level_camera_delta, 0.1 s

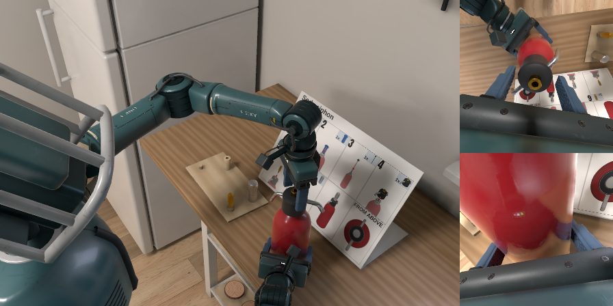R 146 1010 756, 26 32 91, 96 0 -27, 91. L 140 803 749, 1 100 -2, -25 2 97, 68. Base. Camera 1075, 0 67 74, 100 0 0

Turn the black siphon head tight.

R500500500500500499489 L500495501500440501500 B500500500
